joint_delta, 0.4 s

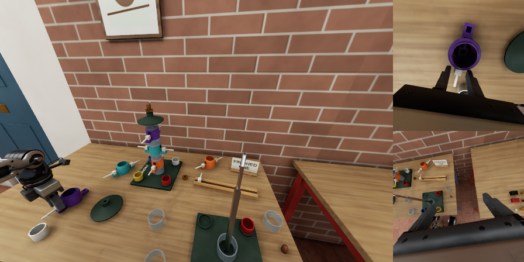R joints 140 74 -84 121 -67 98 34, 339 -267 434, 54 20 -82, 34 -94 0, 110. L joints 113 112 -121 83 -97 80 -23, 215 645 41, 0 -1 -100, 4 -100 1, 36. Torso joints 315. Base. Camera 125 37 500, 83 36 -43, 40 -92 0

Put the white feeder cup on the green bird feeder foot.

R501497501497501502500500 L490529594534493569404500 T498
